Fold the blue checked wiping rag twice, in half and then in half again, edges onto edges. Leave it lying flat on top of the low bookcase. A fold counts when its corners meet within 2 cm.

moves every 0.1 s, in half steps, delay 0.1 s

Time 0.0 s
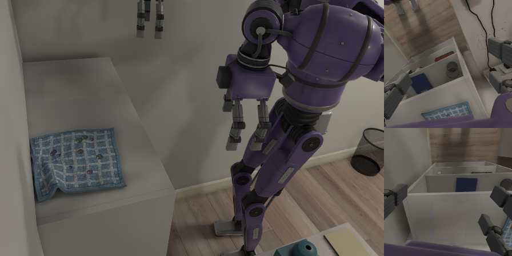C538 R477603506500600500516500401128e528518569 L538611397500600500516500401128e620558384

hold
R512506477498508499500 L499506497497508501500
R528516440494518499500 L499516493494520499500
R539524416491524500500e502498455 L498522490491528500500
R539526410489526500500e497508457 L496524489491530500500
R529518434491518500500e483528484 L497516492492522499500
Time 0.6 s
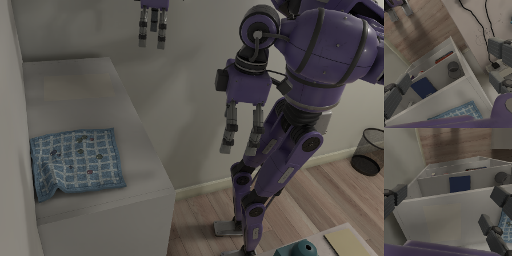C538 R485608490500600494499494400128e528518561 L537615395499600494497494400128e620560383

R512508472496508500500e473544517 L497506497496510500500
Re466552533
Re468556534
Re470560528
Re474558524 L501498498
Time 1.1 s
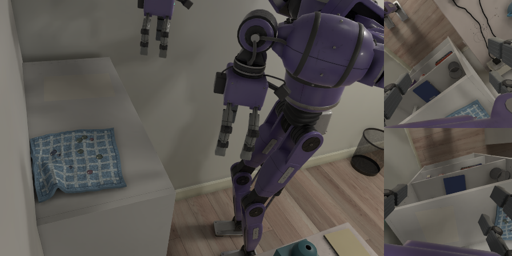C538 R486608487499600492496492400128e520532567 L537616395499600492493492401128e620560383

Re472566518
Re476568516
Re480568511
Re483570504
Re483572499
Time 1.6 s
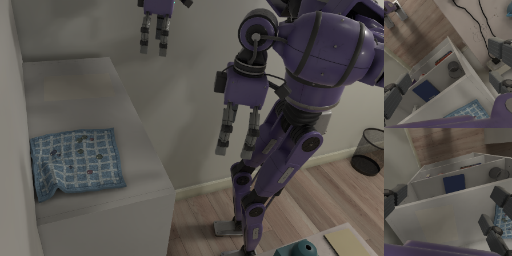C538 R486609487499600492496492400128e514551571 L537616395499600492493492401128e620560383

Re487572494
Re490574489
R498500499e494572484
Re495572481
R506508481500504500500e499570467 L499506497498506499500
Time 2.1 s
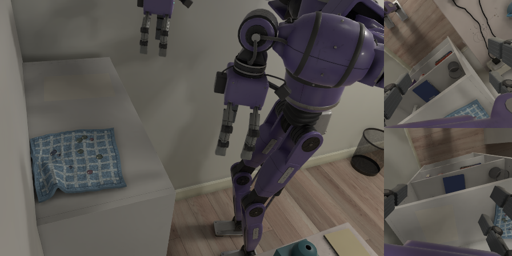C538 R486608487499600492496492400128e512567569 L537616395499600492493492401128e620560383

R516516444496516500500e503552449 L494514493494518499500
R523524416490524502500 L490520487490528502500
R522526409488526503500 L486522483488532503500
R520524415485528504500 L483520484485534504500
R517526416485530504500 L475518487484534506500
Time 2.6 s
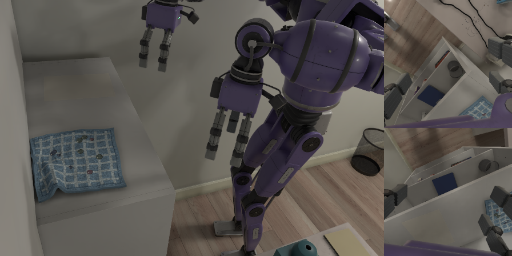C538 R491614466495598483475483405128e513580554 L534621392494598483468482407128e619563383

R514526419484528506500 L471518487486532507500
R511526424483528508500 L467520490486532507500
R505524433483528508500 L464518493485532509500
R500522441483528508500 L460514496486532511500
R493520447483528510500 L457512499485532513500
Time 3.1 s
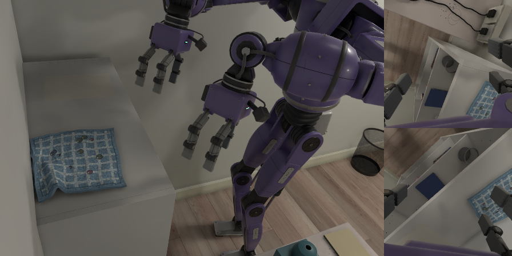C538 R493621447483595472451467419128e516586544 L524626389480594474443467425128e618567383

R488522453484526511500 L454512500485532513500
R483520464484526513500e507514490 L453510503488532512500
R482518477485528513500 L454508506489530515500
R480516487485528513500 L453504512488530517500
R478514490487526516500 L453506519488532517500
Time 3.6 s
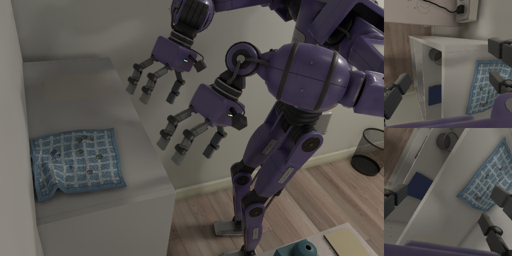C538 R489626438466588467438453438128e518590540 L512628390462588472430452447128e617571382

R477512492488526517500 L450504524490532518500
R475512493487526514500 L450502529490530518500
R478510495490522513500 L458500525492524514500
R487504499 L479498513497512507500
R498500499499502502500
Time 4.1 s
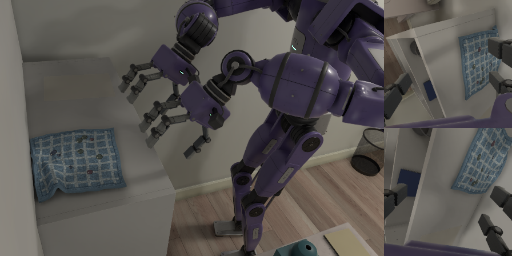C538 R483629436447579468433438459128e520595539 L500629396443579477426439471128e615578382

hold
hold
hold
R499502502 L500502500
R500520500501500498500e505550493 L500520500501500498500e496502498
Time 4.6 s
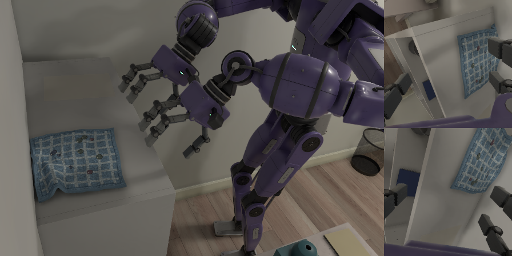C538 R483629436448579468433438459128e520595539 L500629396443579477427439471128e615577382

R500544500500500496500e513614480 L500544500502500496500e491504496
R500564500e520652469 L500560500502500496500e488504493
R498552499500500500500e530646461 L498548499e492492494
R500538500501500503500e540630454 L500538500e493484497
R500524500499502506500e544612449 L502526501498500504500e492468503
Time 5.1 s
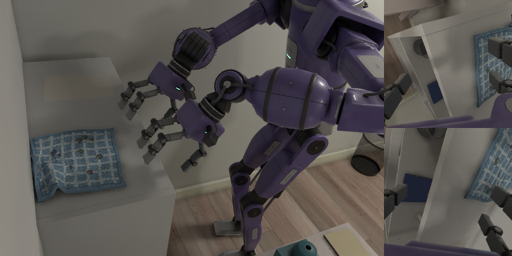C538 R483643436451581468431441458128e527631531 L500643396445580477425440470128e612578381

R500510500499502506500e546596444 L500514500e487430516
R498492499e548564445 L497496501498502504500e484412526
R497486501500500504500e535526465 L497488501e493446517
hold
hold
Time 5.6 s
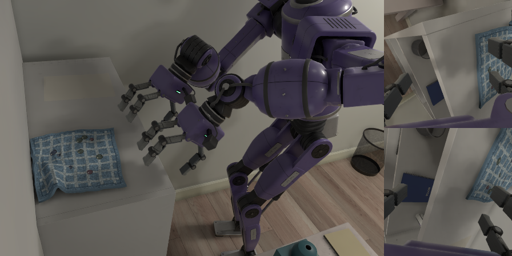C538 R483643436448579467433439459128e536645520 L500643397443578477427438472128e609563385

hold
R492512492499502502494 L482516492501500503500e502572481
R484522487498502506490 L464530487499498506500e498626471
R478528481497500507500 L458538482499498506500e485622478
R471524481497500507500 L456530481497500507500
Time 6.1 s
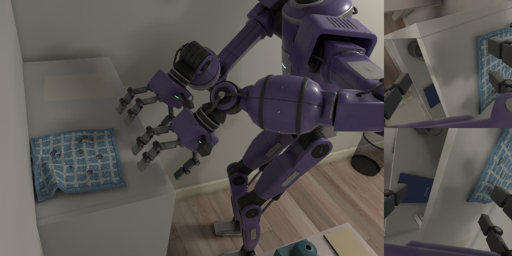C538 R481647434446577467434436460128e537646520 L495648395441577477429436471128e610578381

R469524486 L459530484
R469524486498500504500 L462528488498500504500
R467522486 L464524487
R469520486 L472520488499500502500
R482510492497500501500 L483510493
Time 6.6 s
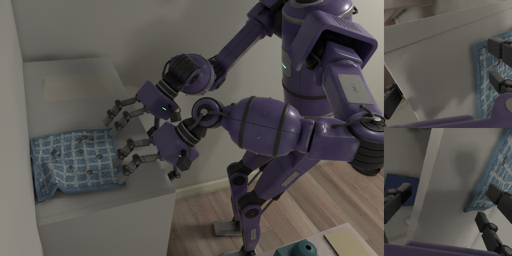C538 R472653430443575466436434461118e536645520 L484655390438575476431434472128e603597381

R496504500
L502500501
hold
hold
hold
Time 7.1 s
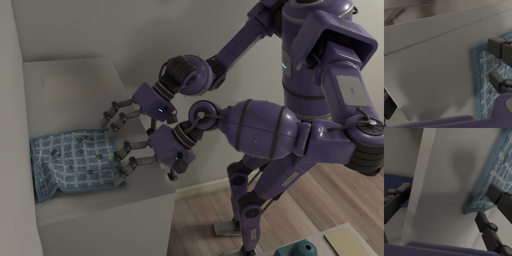C538 R470654429442574466437433461118e536645520 L483656389438575476431433472128e602600381

hold
R500502500
hold
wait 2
R499500497 L498502499
R496504494 L496504498
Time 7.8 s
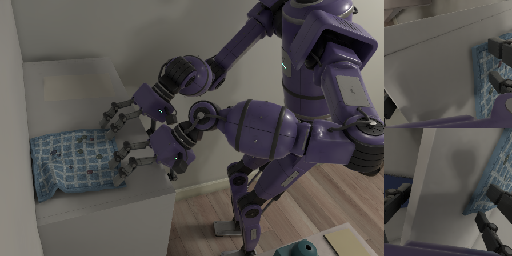C538 R470654429442574466437433461118e536645520 L483656389438575476431433472128e602600381

R494506493 L494506499
R496506494 L492508499
R498506495 L494508498
R497510497 L496508498
R498510499 L498510499
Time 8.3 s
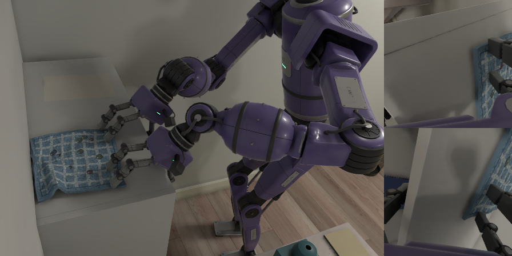C538 R469656428442574466437433461118e536644519 L482657389438575476431433472128e601602381

R500510500 L500510500
R500510500 L500510500
R500512500 L500512500
R500516500 L502516501
R498502499500500500500 L498502499500500500500
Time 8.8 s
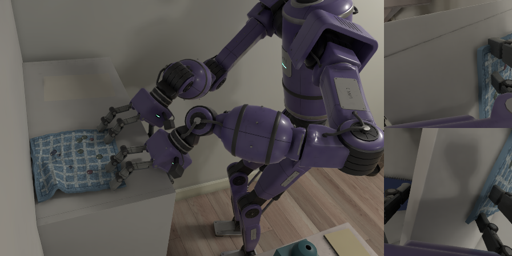C538 R469657428442574465437432462119e537645520 L481659389437574476431433472128e601603381

R500500500 L500500500501500498500
R500502500503500497500
R500502500
hold
hold
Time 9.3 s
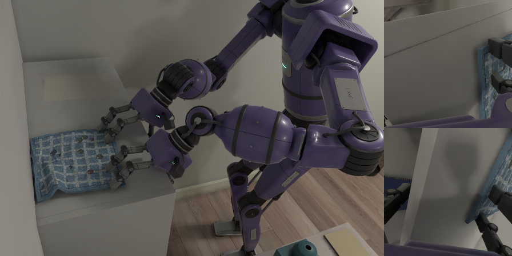C538 R469657428442574465437432462118e537645520 L481659389437574475432432472128e601603381

R500506500 L500504500501500498500
R501506503 L504506502
R510506513501498498500 L511506514
R517506527 L521506527
R520506535502498496500 L527506534
R520506535503496497500 L529506534500498496500
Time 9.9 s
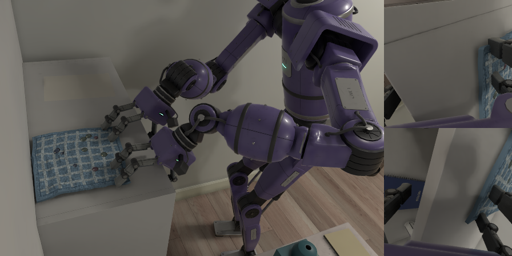C538 R472657432443574464437432461119e538649523 L485659394437574475432432472128e603602381

R519506532 L527504534
R519506532 L525504533
R520504535502498496500 L527506534
R520504535 L527504534501498498500
R520506535503498499500e503518528 L527504534
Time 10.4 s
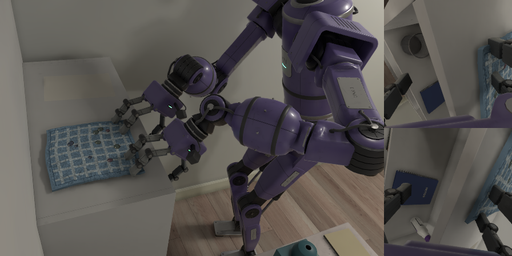C538 R478657441444574463438433459119e540656530 L492659403438574474432433471128e605601381

R521506533503498499500 L527504534
R521504533502498496500 L527504534
R521504533502498496500 L527504534
R518504534 L527504534
R520504535503498497500 L526504535502498496500
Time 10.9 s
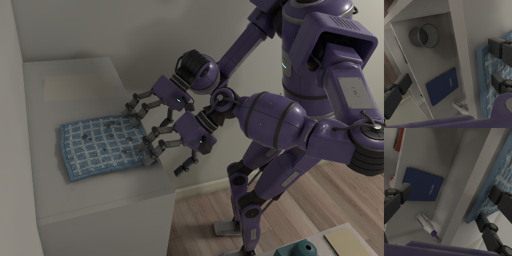C538 R483657449445574462439433458119e542660536 L499659411438574474432433471128e606601381

R520504535502496496500 L524504535
R517500531501496498466 L522500529499500497460
R500484515 L504484515498500499460
R482468496500500500464e474478489 L484466497500500500460
R466468483499500502500 L466462483499500502500
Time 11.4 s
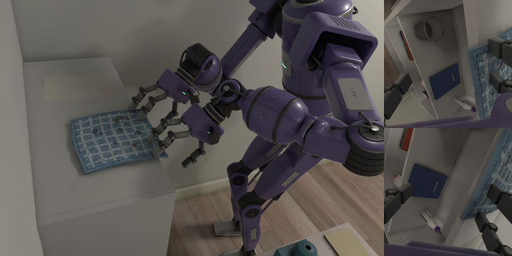C538 R485653455446574460440433456118e542661539 L502655417439574473432433470128e605601381

R459478478498500504500 L459470480498500504500
R469476482496500505460 L467470486498500506460
R486470492496500505460 L483466493498500506460
R511470505498500506463 L506468502498500504460
R527476514 L522476510499500502475
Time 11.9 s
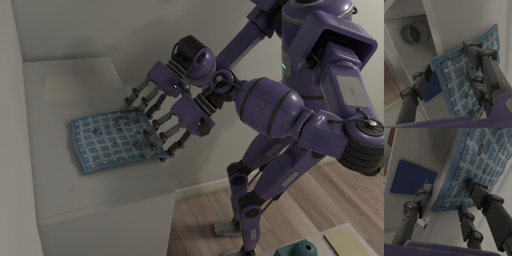C538 R479646452443572459442430458046e538657536 L496646414436572472434430471044e602598381

R521488511 L518488508
L506496502
hold
hold
hold
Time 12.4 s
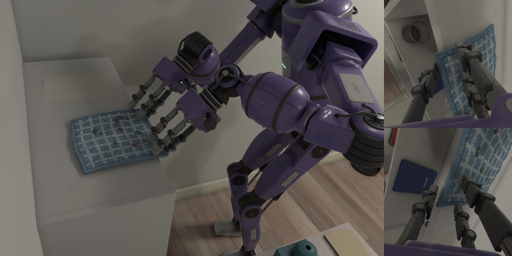C538 R482645453443571459442430458038e539658537 L498644415436572472434430472038e604596381

R500500500500500500469 L502500501500500500468
hold
hold
hold
hold
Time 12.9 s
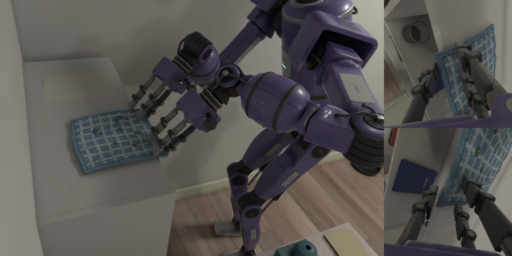C538 R482645453443571459442430458036e538658536 L498644415436572472434430472034e604596381

hold
hold
hold
R500502500501500498497
hold
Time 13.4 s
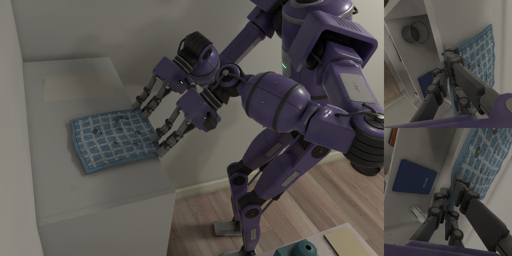C538 R482644453443571459442430458002e538658536 L498644415436571472435430472003e604596381

R500502500500500500505
hold
hold
hold
hold
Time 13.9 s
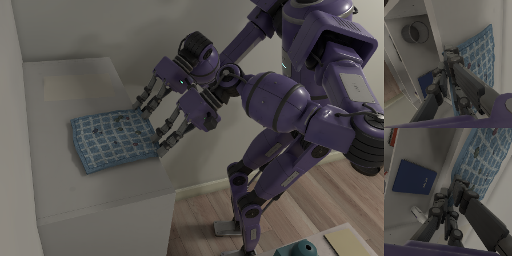C538 R482644453443571459443430458003e538658536 L498644415436571472435430472003e604596381

hold
hold
R499500502500500500533
hold
R498500499
R499500497
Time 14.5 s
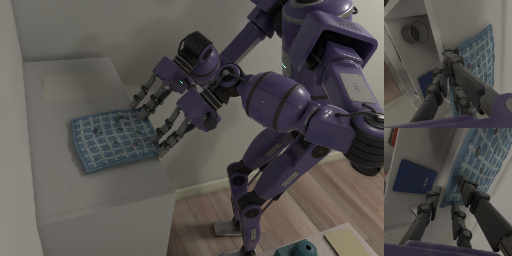C538 R482645453443571459442430458036e539658537 L498644415436571472435430472003e604596381

hold
hold
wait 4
R502500496
R504500486
R505500485
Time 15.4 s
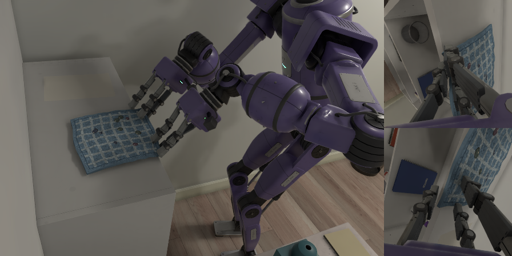C538 R482644452443571459442430458036e539658536 L498644415436571472435430472003e604596381

hold
hold
hold
R500502500500500500471
hold
hold
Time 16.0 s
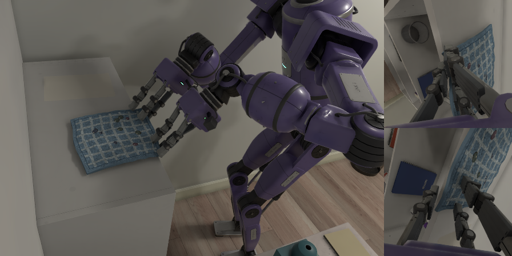C538 R483644451443571459443430458036e539657535 L498644415436571472435430472003e604596381

hold
hold
hold
hold
R500500500501500498497
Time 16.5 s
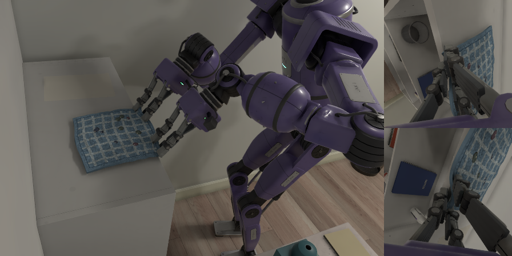C538 R483644451443571459443430458004e539657535 L498644415436571472435430472003e604596381

Re495496502
R498502499500500500506
hold
hold
hold
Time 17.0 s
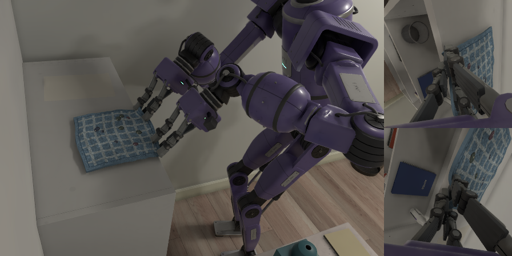C538 R483644451443571458443430458000e538657535 L498644415436571472435430472003e604596381

hold
R500500500
hold
hold
R498482499502500494500 L498486499502500494500
R496464498507500490500 L498468499505500489500
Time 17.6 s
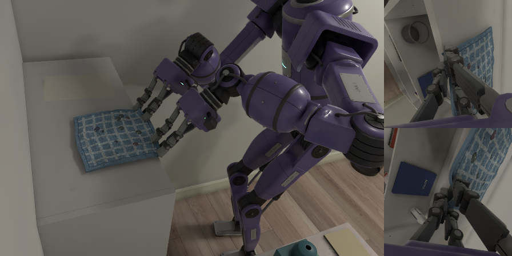C538 R483644451444572459442430458003e538657535 L498644415436572472434430471003e604596381

R495452496509500489500 L496454498506500487500
R496452498509500489500 L496452500506500485500
R497446497510500487500 L496446500507500483500
R497442497511500485500e468434462 L496442500507500483500
R496442494510500487500e452422481 L494442499507500483500
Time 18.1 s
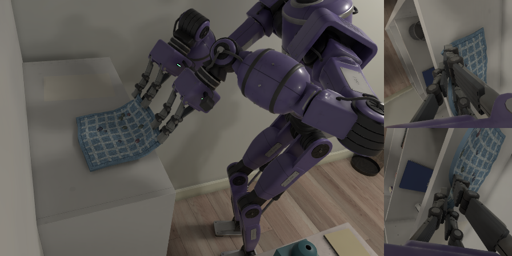C538 R482630450453581466434442452003e532645526 L497630415446581476426441467002e599589381

R495444496510500487500e419400521 L494444499507500483500
R495458502507502488500e427412532 L495458502505500489500
R496478505e466456518 L497480503502500494500
hold
L502500496
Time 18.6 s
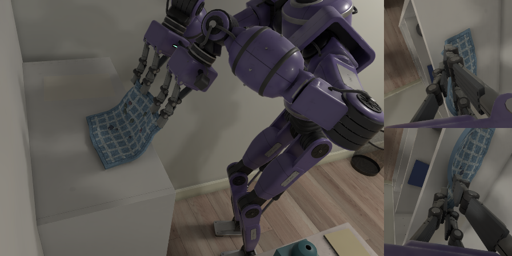C538 R481620450460587471429451449003e517624527 L496620416455587481420451465002e592588382

L501500498
hold
hold
R500496500 L500494500
R498466499503500497500e478456506 L498466499501500498500
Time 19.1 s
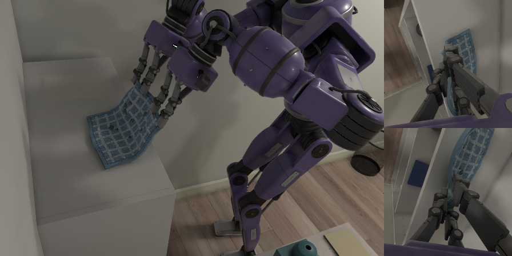C538 R481619450460587471429451449003e517624527 L496619415455587481420451465002e591587382

R496434498504500495500e460412511 L494436498502500494500
R491416496505500493500e465394506 L490420498503500493500
R485418494504498491500e476394496 L484418497502500490500
R473418486507498490500e483382495 L471418492503500488500e438466521
R458426482507500490500e491370496 L456426485505500489500e444448524
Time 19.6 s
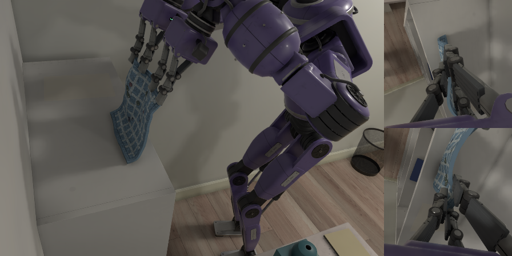C538 R477599448467591476426459446003e509596527 L492598414462591483416459464002e579582386

R441458474505500493500e503388493 L439460475504500491500e451456522
R427498468502500496500e514428478 L427500468502500494500e450486520
R423536466 L424536465500500500500e458512517
R427560466 L427560468498500504500e469528511
R438574471496500505500 L438572473497500507500
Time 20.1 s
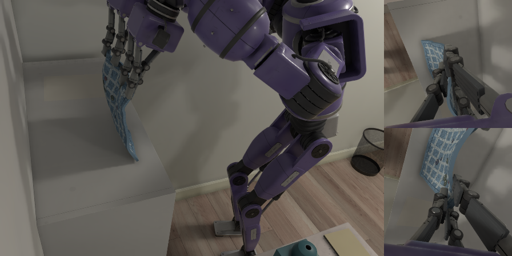C538 R459600440471593479424464446003e513578520 L473600406467593485414464463002e566579391

R449582478494500508500 L449580478496500509500
R457586483495500511500 L460586482496500509500
R466586483496498509500 L467586486496500509500e503548497
R481560489 L481556489
hold
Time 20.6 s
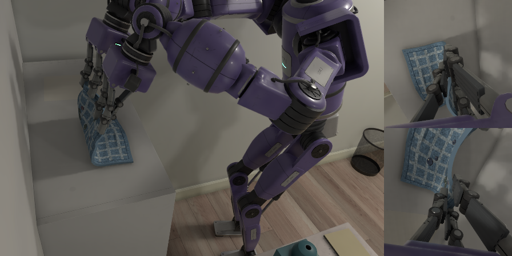C538 R448620435466591476426458447003e514588518 L463620401462591483417458464002e564589391

R502500501497500501500
R504500502 L503500503499500502500
hold
hold
hold
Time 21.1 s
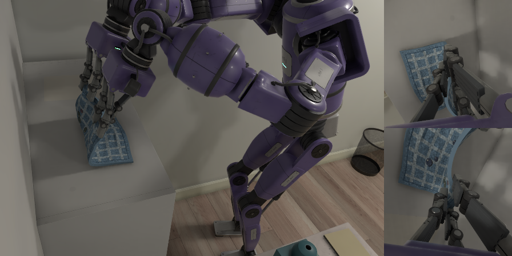C538 R448620435466590475427457447003e513588519 L463620402461590482417457464002e565590391

hold
L500500500
hold
hold
hold
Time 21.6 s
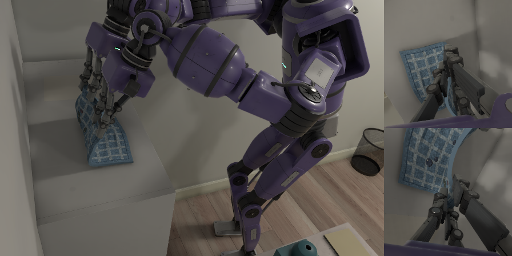C538 R448620435466590475427457447003e513588519 L463620401461590482417457464002e565590391

hold
R505524509493500510500 L508522506495500511500
R512548518488500519500 L515548511491500520500
R519560526484500521500 L522560514490500524500
R525552522484500521500 L526552516491500525500
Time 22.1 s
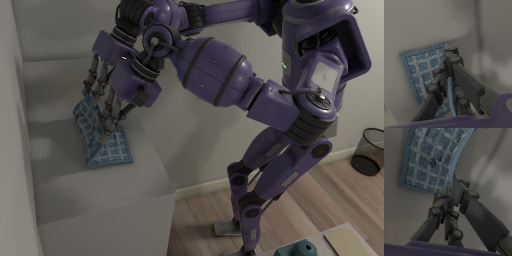C538 R450627438457585469431448450003e510599527 L465627403452585478422447466002e570592389

R534552521488500519500 L535548515491500520500
R539544517489500515500 L537542516492500518500
R536536513491500511500 L535536515495500515500
R531530514492500509513 L533530514495500511514
R523518508495498507500 L522518510497500507500
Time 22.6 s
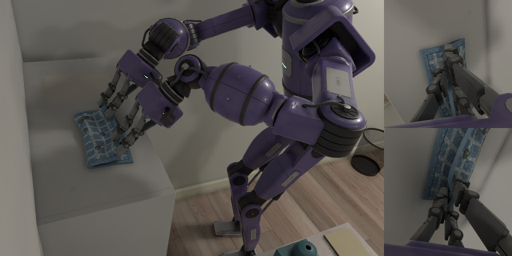C538 R460639443444572459441431458003e510624546 L475640408437572472434431471002e587594383

R509508504 L509508504
hold
R498502499
hold
hold
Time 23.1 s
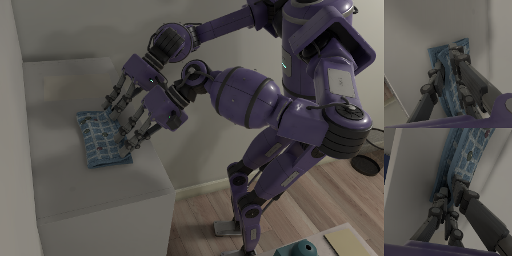C538 R461641444444571459442430458003e510625547 L476641408436571472435430471016e588594383

hold
hold
L500500500
hold
R508490506 L509490504
R519478512 L522480510
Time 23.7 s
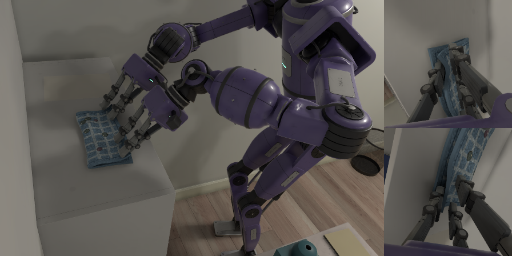C538 R461640444444572459442430458016e510625547 L476641408436571472435430471016e588594383

R528472521 L533472514
R535472526500502500510 L539470517500502500513
R521468531504504495500 L525474513500510496500
R500466535507506488520 L502478505499522487526
R488464536510506482500 L487482499500530485500
